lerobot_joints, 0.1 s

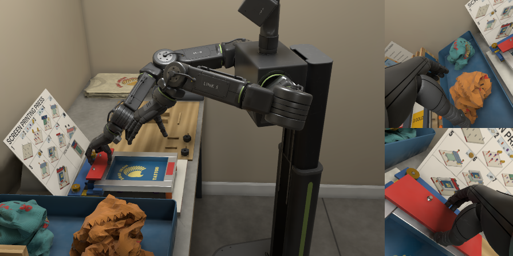R joints 89 4 -112 61 61 -63 88, 657 -2 112, 0 0 -100, 96 -27 0, 47, tips 12 10 104, 20 69 106, 6 70 105, -8 35 47, -18 35 42. L joints 143 65 -126 115 87 -68 48, 501 286 360, 0 0 -100, -100 0 0, 81, tips 13 10 103, 18 -89 104, 3 -90 105, -11 -90 102, -24 -88 86. Torso joints 787. Base. Camera 568 1341 962, -16 -86 -48, -98 19 -2
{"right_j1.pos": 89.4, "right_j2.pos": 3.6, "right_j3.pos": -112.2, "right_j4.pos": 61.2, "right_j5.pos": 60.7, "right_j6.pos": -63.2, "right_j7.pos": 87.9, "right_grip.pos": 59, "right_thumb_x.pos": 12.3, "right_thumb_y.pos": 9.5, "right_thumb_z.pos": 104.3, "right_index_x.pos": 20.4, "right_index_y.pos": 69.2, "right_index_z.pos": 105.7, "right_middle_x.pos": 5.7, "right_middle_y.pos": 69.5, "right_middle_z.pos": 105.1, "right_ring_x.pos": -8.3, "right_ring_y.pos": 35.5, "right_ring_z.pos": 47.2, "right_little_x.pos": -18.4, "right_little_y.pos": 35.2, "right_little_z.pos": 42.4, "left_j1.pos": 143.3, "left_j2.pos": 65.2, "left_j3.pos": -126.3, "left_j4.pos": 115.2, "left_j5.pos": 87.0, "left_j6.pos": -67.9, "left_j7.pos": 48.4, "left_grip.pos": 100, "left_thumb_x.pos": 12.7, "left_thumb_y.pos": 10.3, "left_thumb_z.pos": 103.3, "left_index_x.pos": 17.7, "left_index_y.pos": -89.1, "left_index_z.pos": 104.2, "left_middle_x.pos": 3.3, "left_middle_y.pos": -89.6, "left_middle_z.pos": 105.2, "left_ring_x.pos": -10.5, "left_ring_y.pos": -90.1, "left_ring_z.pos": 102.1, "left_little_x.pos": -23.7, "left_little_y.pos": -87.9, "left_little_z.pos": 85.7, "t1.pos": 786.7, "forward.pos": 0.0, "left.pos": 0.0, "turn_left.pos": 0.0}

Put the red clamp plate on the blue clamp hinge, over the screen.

{"right_j1.pos": 88.0, "right_j2.pos": 3.2, "right_j3.pos": -112.5, "right_j4.pos": 60.0, "right_j5.pos": 59.6, "right_j6.pos": -62.2, "right_j7.pos": 88.3, "right_grip.pos": 40, "right_thumb_x.pos": 13.4, "right_thumb_y.pos": 25.6, "right_thumb_z.pos": 102.3, "right_index_x.pos": 19.7, "right_index_y.pos": 61.0, "right_index_z.pos": 105.1, "right_middle_x.pos": 5.4, "right_middle_y.pos": 62.4, "right_middle_z.pos": 103.9, "right_ring_x.pos": -8.4, "right_ring_y.pos": 34.8, "right_ring_z.pos": 47.9, "right_little_x.pos": -18.1, "right_little_y.pos": 35.2, "right_little_z.pos": 42.3, "left_j1.pos": 143.3, "left_j2.pos": 65.2, "left_j3.pos": -126.3, "left_j4.pos": 115.2, "left_j5.pos": 87.0, "left_j6.pos": -67.9, "left_j7.pos": 48.5, "left_grip.pos": 100, "left_thumb_x.pos": 12.7, "left_thumb_y.pos": 10.3, "left_thumb_z.pos": 103.3, "left_index_x.pos": 17.7, "left_index_y.pos": -89.1, "left_index_z.pos": 104.2, "left_middle_x.pos": 3.3, "left_middle_y.pos": -89.6, "left_middle_z.pos": 105.2, "left_ring_x.pos": -10.5, "left_ring_y.pos": -90.1, "left_ring_z.pos": 102.1, "left_little_x.pos": -23.7, "left_little_y.pos": -87.9, "left_little_z.pos": 85.7, "t1.pos": 786.8, "forward.pos": 0.1, "left.pos": 0.2, "turn_left.pos": 0.0}
